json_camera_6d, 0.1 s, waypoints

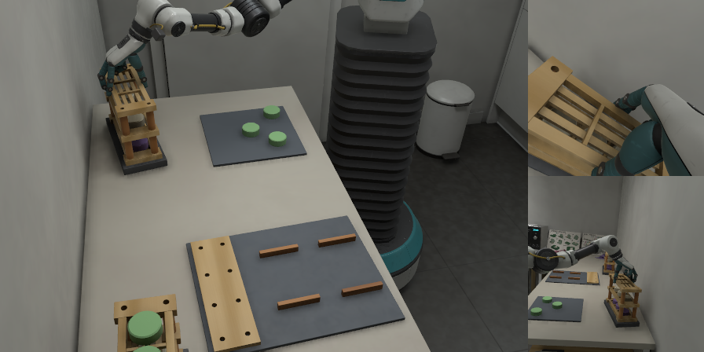R -373 -242 1488, -1 79 61, -92 23 -31, 82, tips 15 -2 125, 24 97 127, 6 94 125, -10 43 56, -22 42 51. Base. Camera 912, 1 -79 -61
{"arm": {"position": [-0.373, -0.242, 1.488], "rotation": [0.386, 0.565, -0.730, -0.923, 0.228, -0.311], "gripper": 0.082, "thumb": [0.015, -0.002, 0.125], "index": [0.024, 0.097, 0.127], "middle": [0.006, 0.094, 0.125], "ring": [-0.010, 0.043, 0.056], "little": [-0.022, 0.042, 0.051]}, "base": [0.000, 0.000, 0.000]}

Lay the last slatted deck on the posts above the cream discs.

{"arm": {"position": [-0.372, -0.242, 1.489], "rotation": [0.385, 0.570, -0.726, -0.923, 0.229, -0.309], "gripper": 0.068, "thumb": [0.015, 0.005, 0.126], "index": [0.024, 0.095, 0.128], "middle": [0.006, 0.089, 0.125], "ring": [-0.011, 0.043, 0.056], "little": [-0.022, 0.042, 0.051]}, "base": [0.000, 0.000, 0.000]}
